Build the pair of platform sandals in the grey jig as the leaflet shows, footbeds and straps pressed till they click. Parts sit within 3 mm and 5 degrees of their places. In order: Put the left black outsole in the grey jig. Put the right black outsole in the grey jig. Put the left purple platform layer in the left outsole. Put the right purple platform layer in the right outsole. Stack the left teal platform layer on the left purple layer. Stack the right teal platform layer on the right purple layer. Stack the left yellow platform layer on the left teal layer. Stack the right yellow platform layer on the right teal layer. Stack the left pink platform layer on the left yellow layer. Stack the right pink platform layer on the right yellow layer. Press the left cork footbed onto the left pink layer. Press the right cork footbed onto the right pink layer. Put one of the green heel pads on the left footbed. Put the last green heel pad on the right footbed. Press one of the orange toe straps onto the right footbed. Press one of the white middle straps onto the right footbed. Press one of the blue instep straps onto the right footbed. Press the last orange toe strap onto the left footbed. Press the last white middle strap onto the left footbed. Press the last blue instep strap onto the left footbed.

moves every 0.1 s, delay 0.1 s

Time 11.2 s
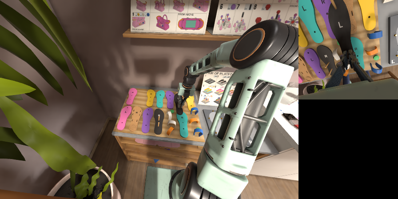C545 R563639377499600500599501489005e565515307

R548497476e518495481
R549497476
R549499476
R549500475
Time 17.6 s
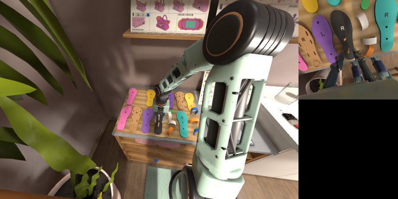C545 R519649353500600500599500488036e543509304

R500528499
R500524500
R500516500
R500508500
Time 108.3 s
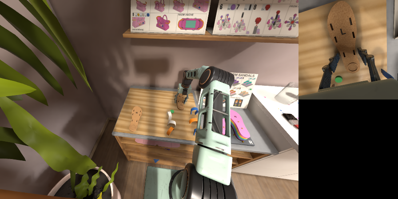C545 R573666414499600501599501489072e568554337

R500500500500500500460
R500500500500500500490
R500500500500500500490
R500498500500500500490
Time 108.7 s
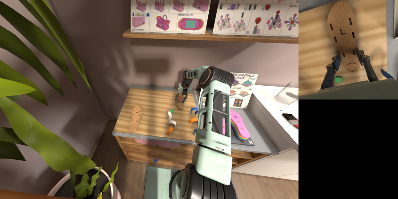C545 R573666414499600501599501489055e568554337

R501490499
R503480497
R509468490e507477487
R515461484e510470481
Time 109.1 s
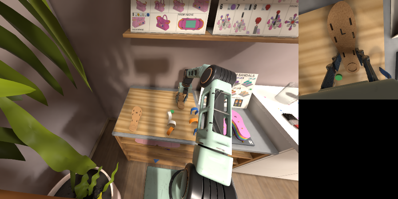C545 R573662413499600501599501489055e568551335

R522458478e512467476
R524463473
R529476468
R534489464
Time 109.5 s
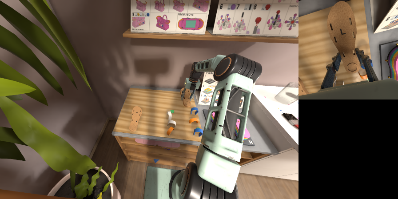C545 R582645404499600501599501489055e572537325

R537497462
R537499461
R536500461
R537501460
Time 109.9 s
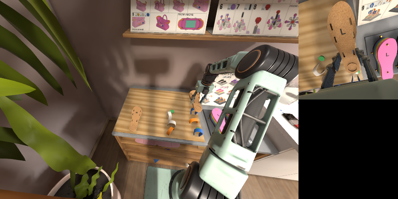C545 R597642389499600501599501489055e579528314

R536501461
R536501461499500500500
R536501461
R537501460
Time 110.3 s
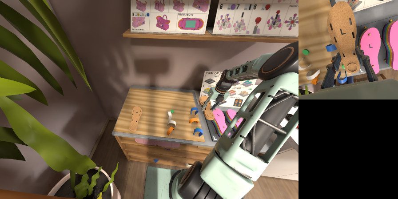C545 R613643372499600501599501489055e585524304

R536503461e517497477
R532504466
R524505474
R516506482
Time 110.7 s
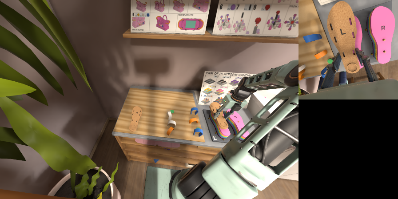C545 R628644356499600501599501489055e592523294

R507504492
R502501498
hold
hold
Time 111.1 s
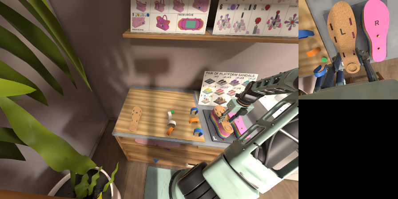C545 R632646351499600500599501489055e594523292

R500506499500499500500
R500512498501498501500
R500513498
R500509499
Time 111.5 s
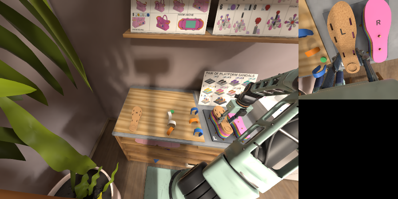C545 R632648350499600501600502491055e595524292

hold
R500502500
hold
R500500500
R500501500
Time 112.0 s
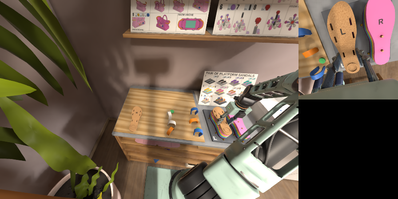C545 R632651350498600501600502491055e596525293

R500505500
R500511500
R500516500
R500519500
R500520500
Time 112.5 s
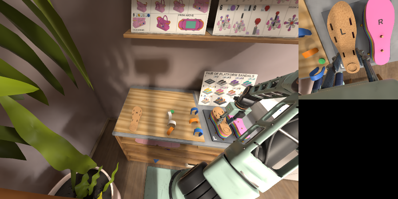C545 R633651351499600503600501491055e597525294

hold
R500514500
R500509500
R500504500
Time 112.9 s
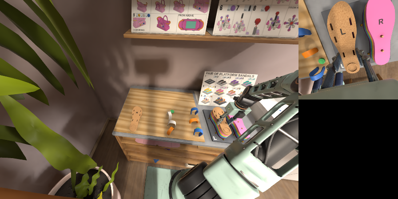C545 R633651351499600502600501491055e597525294

R500500500
R500499500
hold
hold
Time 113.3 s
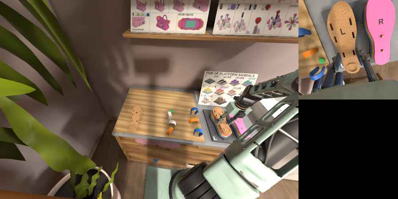C545 R632651350499600501600502491055e596525293

R500499500500500500518
hold
hold
hold
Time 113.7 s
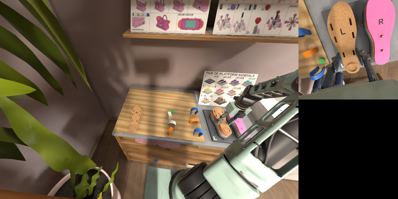C545 R632651350499600501600501491062e596525293

hold
R500501500
R500495500
R499485500
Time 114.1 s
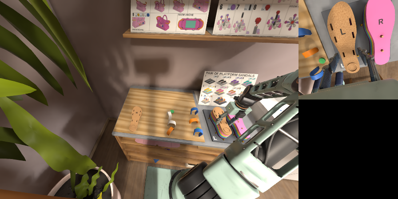C545 R632651350498600501600502491073e596525293

R491479501
R479480502
R465487504
R452494505
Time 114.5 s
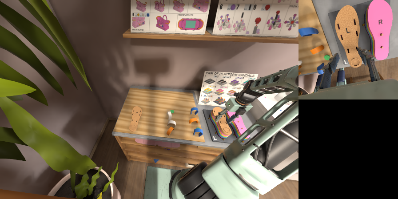C545 R626643351499600501600501491073e591520291

R445500505499501500500
R443502505
R444504505
R444504505
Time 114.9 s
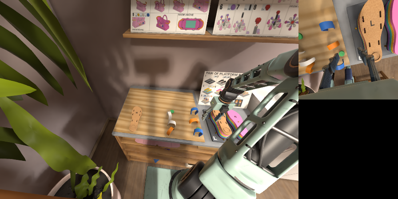C545 R603643352499600501600501490073e580513292

R444504505e481494504
R444505505
R445505505
R444505505
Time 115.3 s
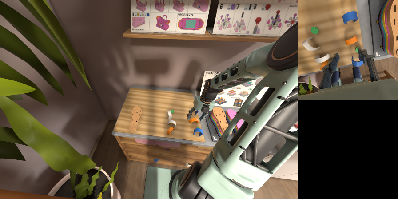C545 R578644354500600500600501490073e570510295

R444504505
R443504505
R444505505
R444505506
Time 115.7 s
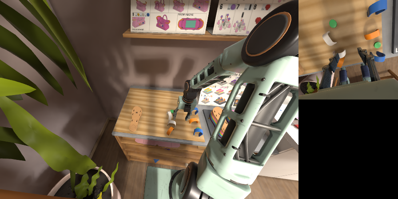C545 R554646356500600500600500490073e560509299

R444505505
R443505505500501500500
R445504505
R445504505
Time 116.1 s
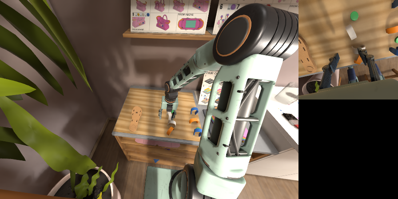C545 R530648358500600500599500489073e549510305

R444505504
R444505505e478509514
R444505505
R445505505
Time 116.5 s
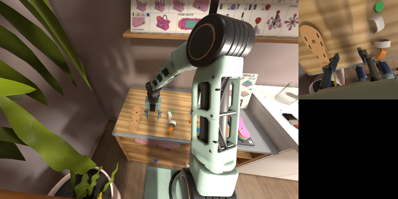C545 R505650360500600500599500489073e538514311

R445505504
R446504504
R455504504
R467503503
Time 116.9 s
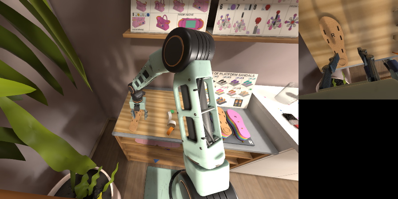C545 R482652362500600500599500489073e525519316

R481501502
R493500501
R499500500
hold
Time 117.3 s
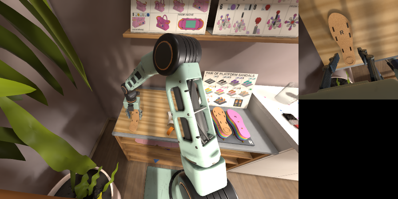C545 R475653362500600500599500489073e520522318

hold
R499509500
R497518500
R497523500
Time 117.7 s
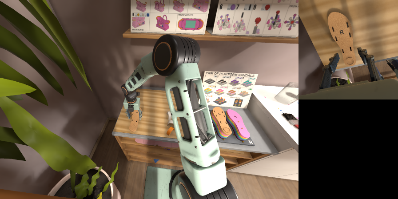C545 R474656362500600500599500489073e519523318

R499522500
R500519500
R500515500
R500508500
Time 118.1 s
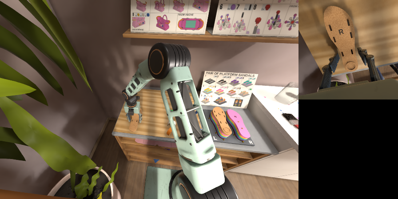C545 R474665362500600500599500489073e516528322

R500502500
hold
R500500500500500500460
R500500500500500500460
R500500500500500500460
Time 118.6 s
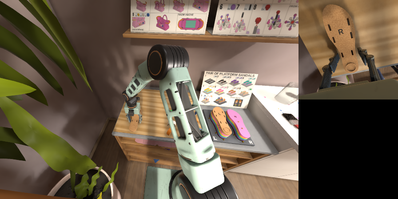C545 R474666362500600500599500489071e516529323

R500500500500500500460
R500500500500500500490
R500500500500500500490
R500498500500500500490
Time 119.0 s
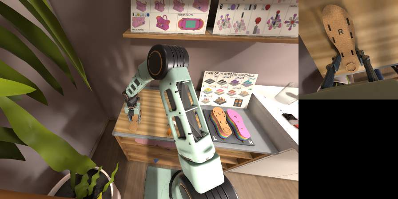C545 R474666362500600500599500489055e516529323

R504491500
R510482499
R524479498
R539480497
